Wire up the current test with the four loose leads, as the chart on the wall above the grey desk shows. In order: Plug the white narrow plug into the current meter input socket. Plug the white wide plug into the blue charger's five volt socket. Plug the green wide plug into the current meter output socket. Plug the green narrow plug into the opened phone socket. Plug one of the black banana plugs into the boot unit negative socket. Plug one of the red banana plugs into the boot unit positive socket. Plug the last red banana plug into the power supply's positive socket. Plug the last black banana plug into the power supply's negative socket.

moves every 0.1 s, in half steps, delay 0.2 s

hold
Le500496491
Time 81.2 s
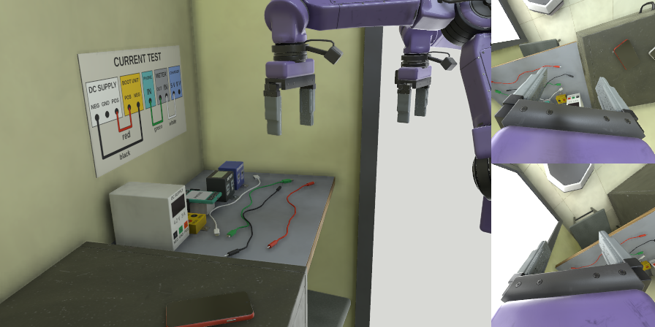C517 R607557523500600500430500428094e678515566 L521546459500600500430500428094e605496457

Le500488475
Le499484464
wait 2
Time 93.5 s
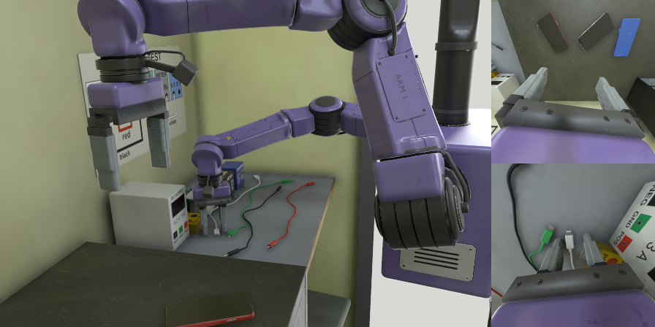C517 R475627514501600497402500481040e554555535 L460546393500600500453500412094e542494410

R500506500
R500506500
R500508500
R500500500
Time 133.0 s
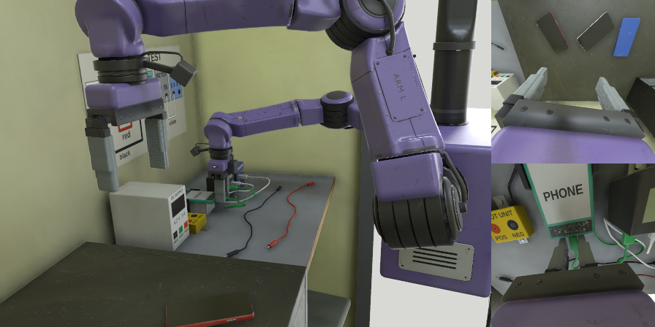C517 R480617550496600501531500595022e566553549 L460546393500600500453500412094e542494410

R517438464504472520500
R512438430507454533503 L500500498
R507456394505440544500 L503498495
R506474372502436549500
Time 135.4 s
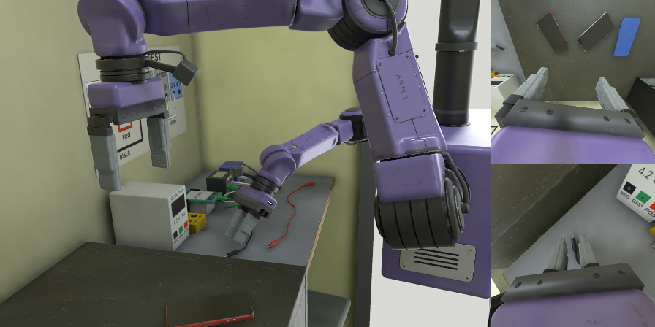C517 R488619484446573459440500580025e581567560 L460546393500600500453500412094e542494410

R499524496500498500500
R500520498
R500516500
R500512500
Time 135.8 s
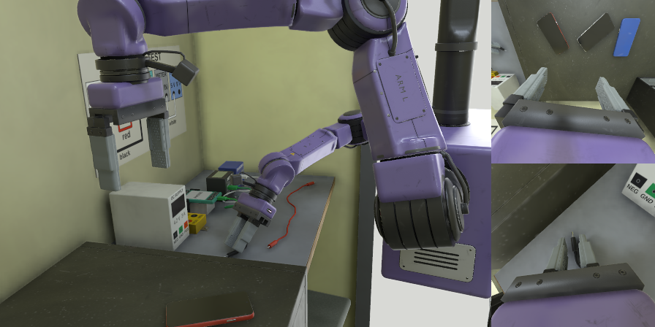C517 R487623483446573458439500579025e580569559 L460546393500600500453500412094e542494410

R500508500
hold
hold
R500500500500500500475
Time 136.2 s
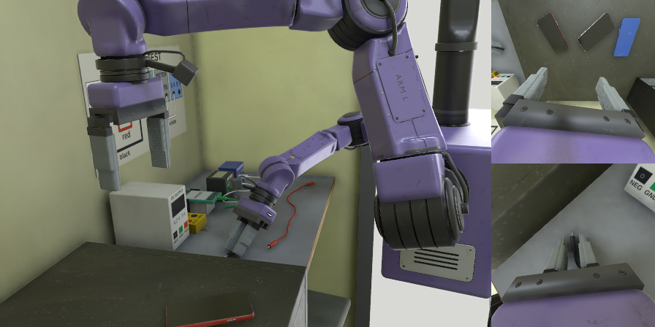C517 R487625483446573458439500579025e580570559 L460546393500600500453500412094e542494410

hold
hold
hold
hold
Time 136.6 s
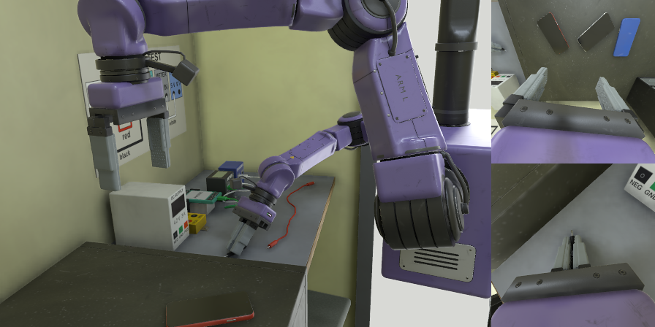C517 R487625483446573458439500579008e580570559 L460546393500600500453500412094e542494410

hold
R502478500504494497500
R504454499509484492500
R506438501519468484500
R510436500527450474500
R513434501535438470500
R514434507537434472500
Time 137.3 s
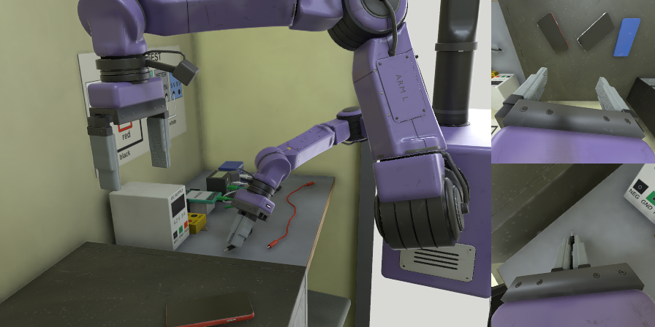C517 R488618483456579458430499571008e576562557 L460546394500600500453500412094e542494410

R512442526542432475500
R510456547545432480500
R506474566548432486500
R500488578549434490500
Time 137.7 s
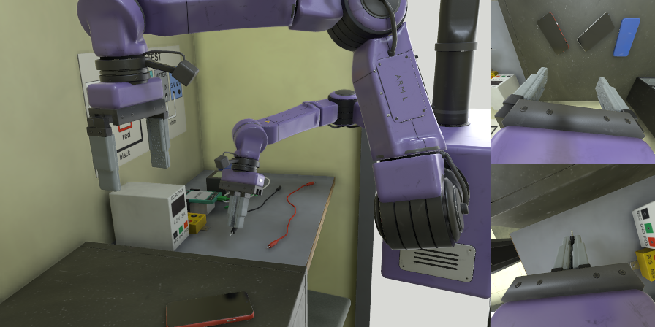C517 R490608485483592464409499542008e569551551 L460546393500600500453500412094e542494410

R489498584550434496500
R476500583551434500500
R466500581550432506500
R457498576549432510500
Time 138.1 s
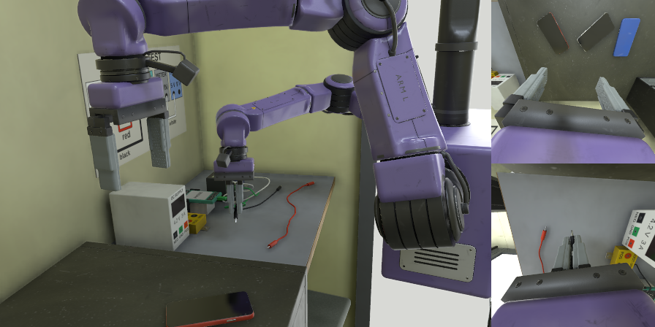C517 R490605499499600492400499497008e563539541 L460546393500600500453500412094e542494410

R450498572548434517500
R444498567545434521500
R441498561545432528500
R438496558541432530500
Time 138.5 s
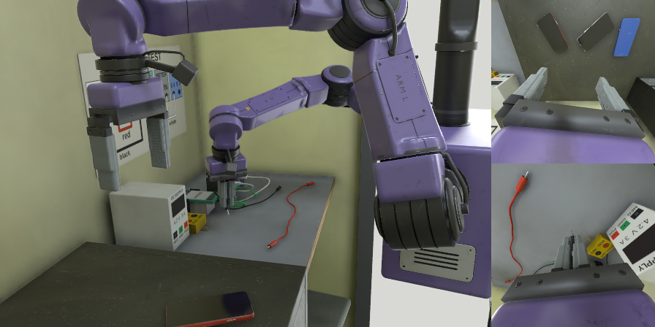C517 R482605512490598520410500457008e561534537 L460546393500600500453500412094e542494410

R436496556536432533500
R435496552532434536500
R440500545526440537500
R448502537522446536500e533530548
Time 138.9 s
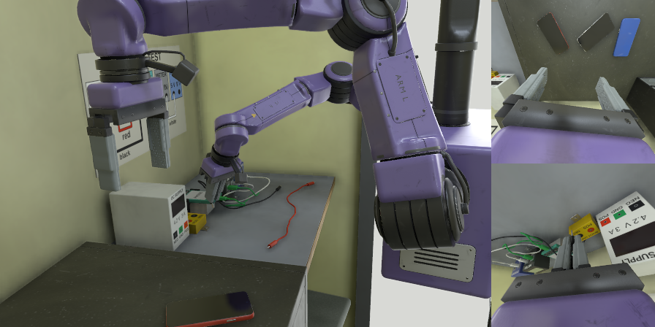C517 R471604522462587533435500424008e565534541 L460546393500600500453500412094e542494410

R461508527515454532500
R473514516510462527500
R485512505506476517500
R494508501
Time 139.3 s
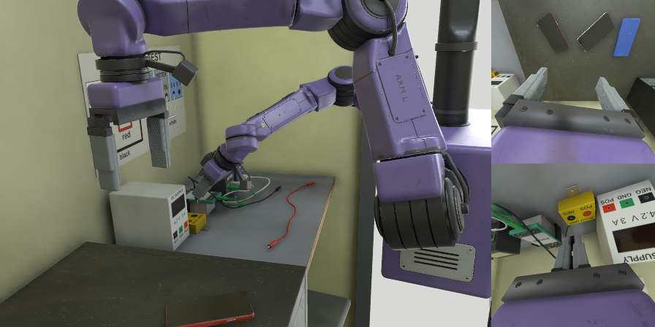C517 R462604529436572527462500408008e570539548 L460546393500600500453500412094e542494410

R500502498500496502500
hold
hold
hold
